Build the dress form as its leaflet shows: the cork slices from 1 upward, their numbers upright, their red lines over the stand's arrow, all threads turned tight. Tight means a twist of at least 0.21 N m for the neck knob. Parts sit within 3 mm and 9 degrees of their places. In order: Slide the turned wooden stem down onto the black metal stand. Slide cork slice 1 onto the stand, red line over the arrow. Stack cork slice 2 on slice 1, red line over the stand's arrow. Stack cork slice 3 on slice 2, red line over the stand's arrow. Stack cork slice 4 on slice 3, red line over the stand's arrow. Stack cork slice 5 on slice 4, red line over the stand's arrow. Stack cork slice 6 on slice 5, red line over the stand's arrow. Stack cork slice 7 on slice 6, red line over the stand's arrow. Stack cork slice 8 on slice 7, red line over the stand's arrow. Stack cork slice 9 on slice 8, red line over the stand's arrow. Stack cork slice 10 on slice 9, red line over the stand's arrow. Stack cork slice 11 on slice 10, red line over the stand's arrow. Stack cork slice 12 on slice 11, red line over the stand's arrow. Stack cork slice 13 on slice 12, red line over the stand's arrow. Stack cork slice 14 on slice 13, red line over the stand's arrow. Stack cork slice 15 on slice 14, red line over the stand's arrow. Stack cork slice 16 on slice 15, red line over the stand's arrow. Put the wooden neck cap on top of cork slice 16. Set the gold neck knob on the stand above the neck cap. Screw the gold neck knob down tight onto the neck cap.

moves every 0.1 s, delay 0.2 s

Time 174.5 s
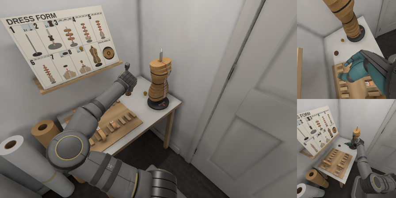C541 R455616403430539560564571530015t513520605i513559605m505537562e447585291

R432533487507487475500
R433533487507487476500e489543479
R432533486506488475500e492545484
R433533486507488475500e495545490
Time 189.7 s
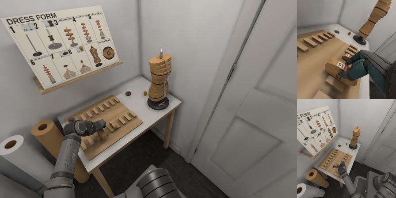C541 R432655367474593526575502567006t513527604i513554605m505536558e444619260

R535444522501516522500m500500498
R540447526502517523500e497462526
R543451529502517524500e499464531
R545454531502517523500m500501498e502464536
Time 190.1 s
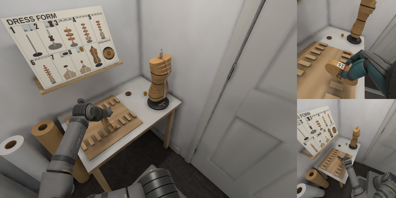C541 R443635375456583533583523551006t513527604i513554605m505537555e442606267

R546455532501517523500e506462541
R547456533501517523500e510463542
R547456534502517523500e514465543
R547456534502517523500e519466542
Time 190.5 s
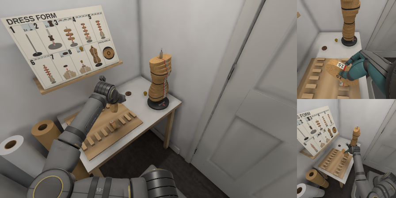C541 R461616389441565547581550532006t513527604i513554605m505537553e444592281

R546457533502517523500e523467542
R546457533502517523500e528469540
R546457533502517523500e532471539
R546457533502517524500e535474538
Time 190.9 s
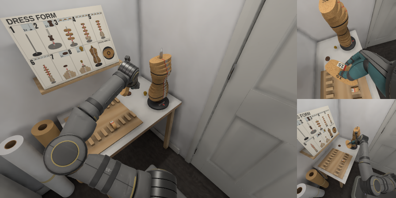C541 R475602400436549560570569518006t513527604i513554605m505537553e451580296

R545457533502517524500e538477536
R545456533502517523500e541480534
R545457533502517523500e544484532
R545456533502517523500e547488532
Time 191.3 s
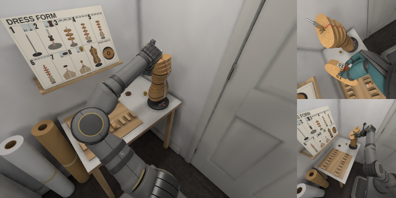C541 R492585412439529574549587506006t513527604i513554605m505537553e465571310

R544458533502517523500e550493530
R543462533502517523500e551498529
R541470532502516523500e550503526
R534491529502515521500
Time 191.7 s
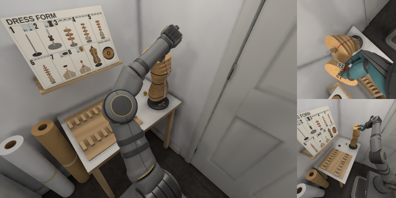C541 R508569425451512586523597500006t513527604i513554605m505537553e483568322

R525511525502512517500
R513517516502507510500
R506510507501503504500
R501503501500501501500
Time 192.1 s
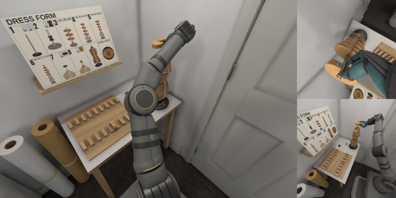C541 R519569434464500593500600500006t513527604i513554605m505537553e493570328

hold
R499500501
hold
Rt503513496
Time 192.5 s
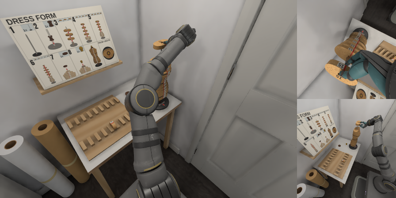C541 R519570434464500593500600500006t513527604i513554605m505537553e493570328

hold
hold
hold
hold
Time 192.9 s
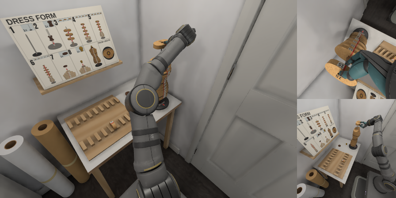C541 R519570435464500593500600500006t514527605i513554605m505537553e493570328

R499500499
hold
hold
R499499500
hold
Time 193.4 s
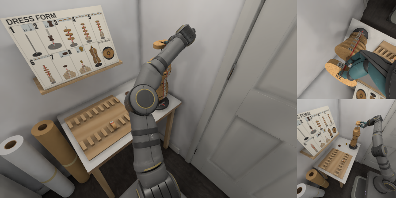C541 R519570434464500593500600500006t514527605i513554605m505537553e493570328

hold
R499503500499499496500
R499508499497499493500t500513496
R499514499497499493500
R499518499
R499518500
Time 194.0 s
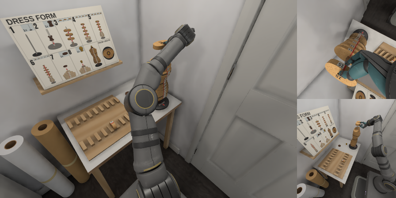C541 R519572434463505593506600497006t513527604i513554605m505537553e492571328

R499516500t501510497i501490497
R500513500t500503499i500497499e494504502
R500510500t500499500i500501500
R501508499t500499500i500501500
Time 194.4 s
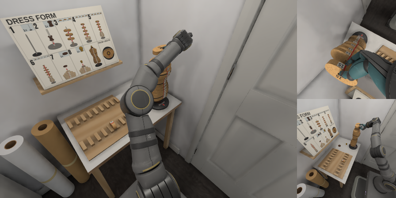C541 R518578434463505593507600497007t513527604i513554605m505537553e489572328

R500506499t500498500i500501500
R501505499t500498500i500502500
R500503499t500493500i500506500m500500501
R500502500t500493500m500499505
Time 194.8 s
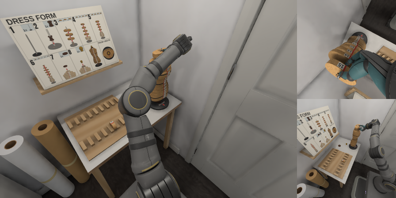C541 R519581434463505593507600497010t513525605i513557605m505537553e487572328

Rm500499506
Ri500502500m500499506
R500500500i500503500m500500504
Rm500500503
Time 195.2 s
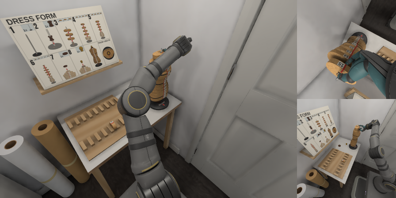C541 R519581434463505593507600497018t513518605i513561605m505536558e487572328

Ri499504500
R501501500
R501501499i499504500
R503502497
R504504495i500505500
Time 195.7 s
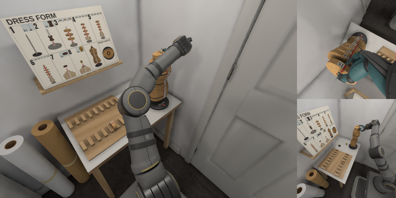C541 R519581434463505593507600497018t513518605i513561605m505536562e487572328

R505505494
R505505492t500502500i500500501
R506505488500498498500t500503499i500499500
R506505482499496495500t500508498i500494499m500500499
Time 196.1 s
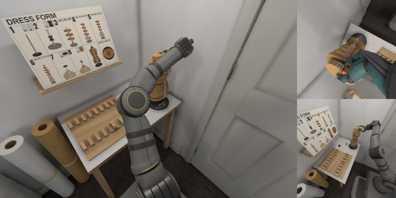C541 R521583431463505593507600497018t513518605i513562605m505536562e487571327

R501505477499491489500t501513497i501488497m500500497e489496491
R492508473499487483500t501512497i501488497e482497488
R483513472499484479500t500496501i500503501m500500502e475499486
R476518472498483477500t499490502m500500502
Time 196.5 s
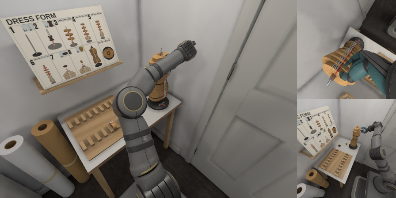C541 R520586422454512588522597498001t514530602i514551603m505536559e483570324

R471525474498482476500m500500502
R466531475498482476500t500495501
R461537475498482476500t500498501e461514477
R457541476498482476500e459519475
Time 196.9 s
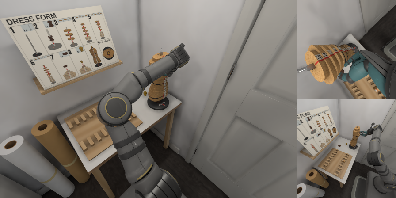C541 R511594413443527577547588504014t513520604i513558605m505536562e471570317

R454544476498482476500e459523472
R453545477498482476500e462525469
R453545477497482476500e465528467
R453544478497482477500e469530466
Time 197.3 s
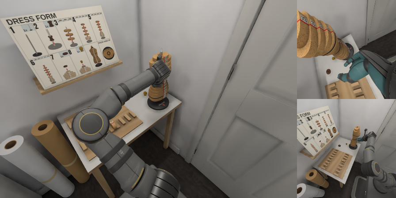C541 R495611403438547563569571516016t513519605i513559605m505536562e456578306

R454542479498482477500e472531464
R454540479498482477500e476532463
R455537480498482476500e480533463
R455535481498482476500e485533465
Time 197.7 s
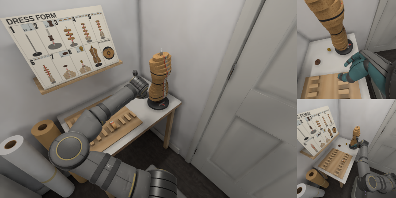C541 R478627395442566548582548532016t513519605i513559605m505536562e446589293

R456533482498482476500e489533467
R456532483498482477500e492533468
R456532483498482477500e495533470
R457531483498482477500e498532473
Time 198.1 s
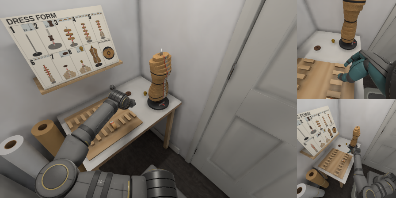C541 R462640387456583535583524550016t513519605i513559605m505536562e441601280

R461532484498484479500e499530477
R467531488499487483500e501527483
R478527493499492490500e501519490
R490523498e501514496
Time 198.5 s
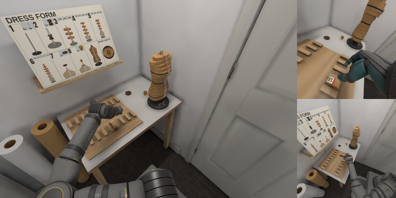C541 R449651381474593526575503566016t513519605i513559605m505536562e441613271

R497513500500499499500e501508499
hold
hold
R501500501
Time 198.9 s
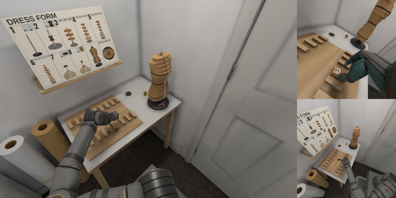C541 R446659380477594525573500569016t513519605i513559605m505536562e441618270

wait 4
R501499501
hold
hold
hold
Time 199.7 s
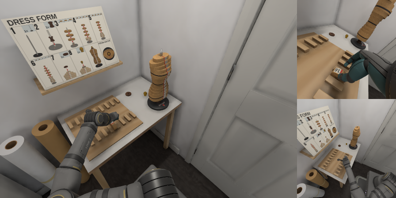C541 R446659380476594525573500568016t513519605i513559605m505536562e441618270

R500507501
R500513502t500504500i500499501
R500517502t500506500i500496501
R500516502t500506500i500495500
R500511501t500505500i500493500
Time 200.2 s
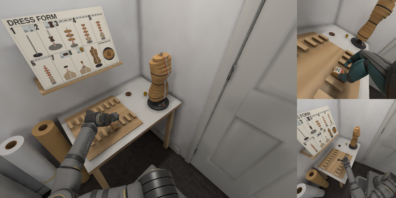C541 R446662381477594525573500569012t513522605i513558606m505536562e441619271

Rt500505500i500493500
Rt500503499i500496499
Rt501509497i501492497m500501499
Rt501514495i502488495m500500497
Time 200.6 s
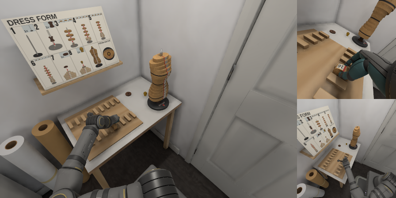C541 R446665381476594525573500568008t513524605i513554607m505536562e441620271

R500498501t501515495i502487495
R500490501t501515495i502486495m500500497
R500480501500502502500m500500497
R501465503500506508500t501514496e498485504
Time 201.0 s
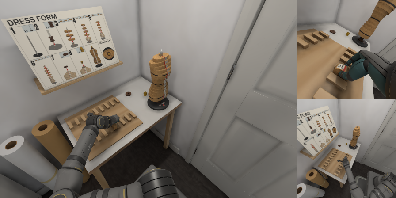C541 R446665381476594525573500568006t513526604i513553605m506536559e441619271

R500454504501511515500m500500497
R501446506501514520500
R502444507501516522500
R507445510501517523500m500500498e502467515
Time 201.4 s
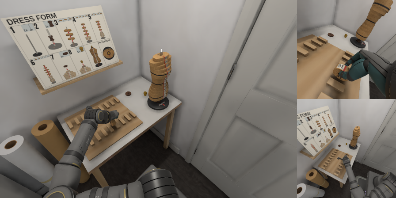C541 R445650382468590528578508562006t513526604i513553605m506537556e441610272

R512447513501517523500e503470516
R520450517501517523500e505469522
R527452520502516523500m500501499e507468524
R535455524502516523500e510468529
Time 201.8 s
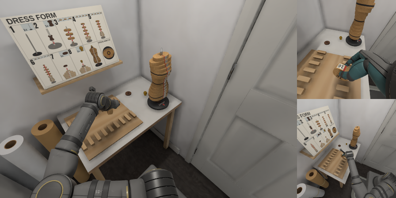C541 R447630386450578538584532545006t513526604i513553605m506537554e442599278

R541456527502516523500e514468533
R546458530501517523500e518467537
R548458531502517523500e522468538
R548459531502517523500e526470538
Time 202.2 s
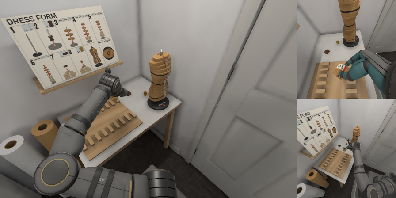C541 R460613395439561551579555528007t513526604i513553605m506538553e446587290

R548460531502516523500e530473537
R548459531502516523500e533475537
R548459531502517523500e536477535
R548459531502517523500e539480534
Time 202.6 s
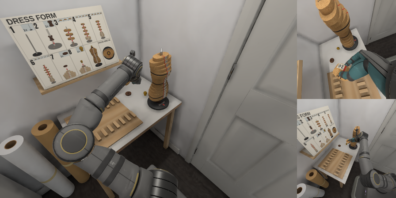C541 R477598407436542565564576514007t513526604i513553605m506538553e457576304

R547459530502517524500e542484532
R547459530502517523500e545487531
R547459530502517523500e547491530
R547459531502517523500e551495530
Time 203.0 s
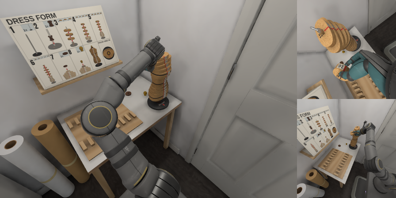C541 R494582419442522578541591504007t513526604i513553605m506538553e472570316

R546463530502516523500
R540482527502515521500
R532501522502513518500
R519510514501508512500
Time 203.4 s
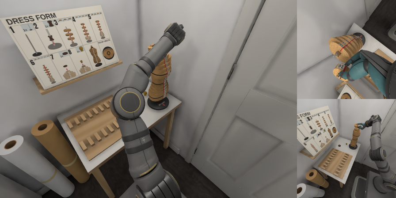C541 R512568430456506589514599500007t513526604i513553605m506538553e490569326

hold
hold
hold
hold
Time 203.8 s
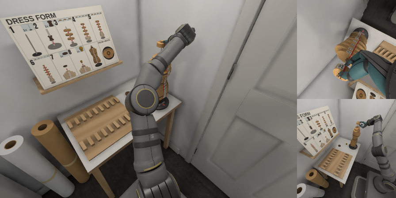C541 R519569435464500593500600500007t513526604i513553605m506538553e493570328

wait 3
R499500500
hold
hold
R499503499500501499500
R499507499499501498500
R498511500
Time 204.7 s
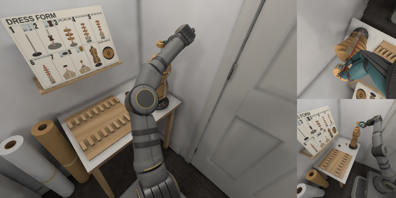C541 R518570435464500593500600500007t513526604i513553605m506538553e493570328

R499514500t500515495
R499516500
R500515500e492504501
R499512500
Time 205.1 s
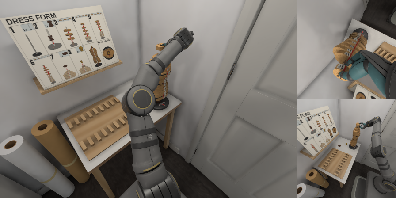C541 R518575435464501593502600499007t512526604i513553605m506538553e490571328

R500509501
hold
hold
hold
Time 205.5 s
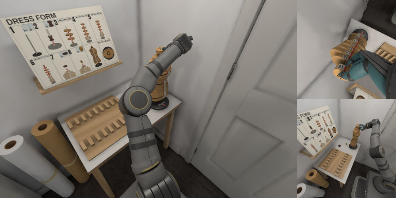C541 R518578435464501593502600499007t511526604i513553605m506538553e488572328

R500499500t502511497i502490497
R500498499t501504499i501497499
R501498499t500499500i500501500
R501499498i500501500
R503501496t500498500i500501500
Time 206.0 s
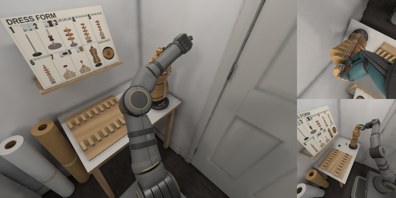C541 R518578434464502593502600499008t512525604i513554605m506538553e488572328

R504503495t500498500i500502500
R505505493t500495500i499505500m500500501
R506505492t501498500i500502500m500499504
R508505488500499498500t501494500i500508500m500500505
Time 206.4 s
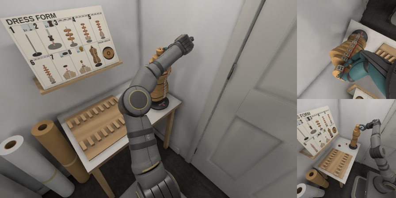C541 R520579433464501593502600499012t511522605i513556605m506538553e488571327

R509504486500496496500t501490500i500516500m500500505
R506503484501490490500t501485500i500517500m500500505
R502504485502485485500t500486500i500512500m500499504e498499498
R498506485503482482500t500491500e496500499
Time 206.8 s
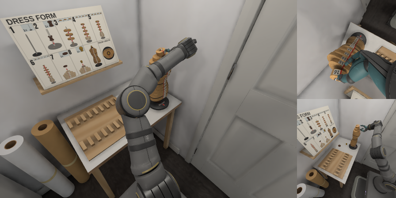C541 R523580428460503592507600500029t512512605i513570606m506537559e487569325

R495508486503480480500e495501499
R493509485503479480500
R491511484503479479500m500500501
R489513483503480480500
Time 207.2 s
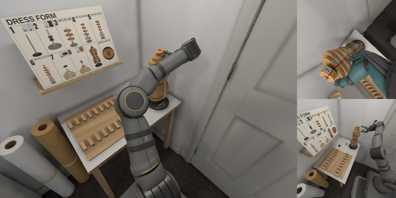C541 R521584422441511580530595508040t512503605i513576606m506536562e486569325

R487515482503480480500
R486517482503479480500
R486518481503479479500e484503493
R484519481503479479500e482505493
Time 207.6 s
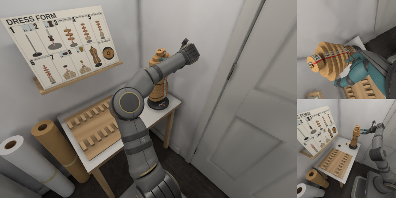C541 R516589415427525563549584523041t512503605i513576606m506536562e481568322

R483520481503479479500
R483520481502479480500
R483520481502479480500
R484519480503479479500
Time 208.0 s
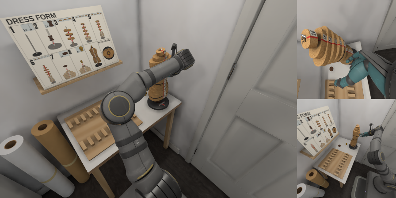C541 R509598406422545542561566543041t513503605i513576606m506536562e475570319

R483520480503479479500e479506487
R483520480503479479500e478508487
R482520481503480480500e478509486
R482520481503480480500e478509484
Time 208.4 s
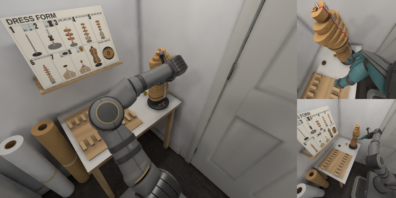C541 R504605399426562527563550559041t513503605i513576606m506536562e467572314

R482519480502479480500e478510482
R481520480502479479500
R482519480503479480500
R482519481503479480500
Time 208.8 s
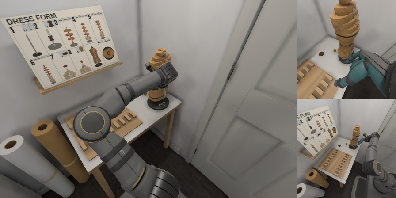C541 R498613391440579512556531577041t513503605i513576606m506536562e459575307

R483519482503479480500
R483518483502480479500
R484517483503480479500e482517477
R485515484503480479500e483518477
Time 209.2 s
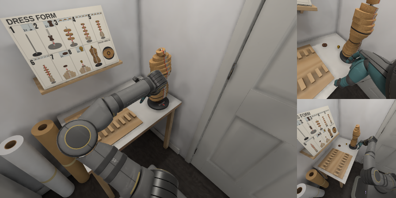C541 R492621383463593501538513592041t513503605i513576606m506536562e452579299

R486514485503479480500e486517478
R488513487502480481500
R489512488502481482500
R491509491502486486500
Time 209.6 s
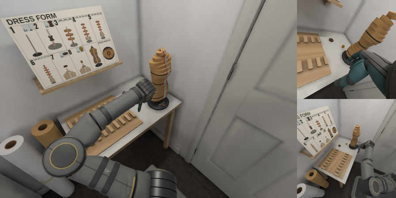C541 R488626378485599499517504598041t513503605i513576606m506536562e447586290

R494506494501490490500
R497503497500495495500
hold
hold
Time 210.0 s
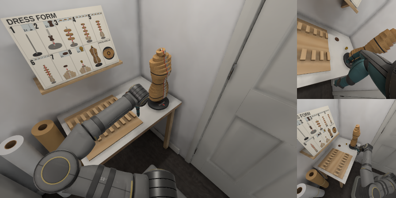C541 R486629375500600500503500600041t513503605i513576606m506536562e445589285

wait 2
Rt500499500i501502500m499500503
Rt500495500i503507500m499504519
Rt500490499i505511499m499524536
Rt500489499i505508500m499544537
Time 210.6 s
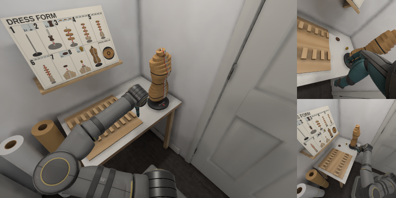C541 R486629375500600500503500600044t512501605i514578606m505536569e445589285

Rt500492499i504507499m500544522
Rm502532506
Rm502516500
hold
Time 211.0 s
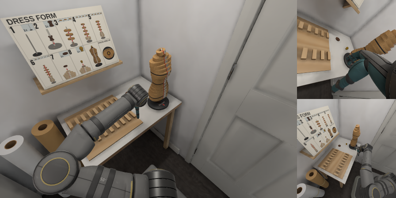C541 R486629375500600500503500600081t512490603i519589604m504583606e445589285

hold
R501496501e499498500
R501489501e499491500
R500480501e500483500
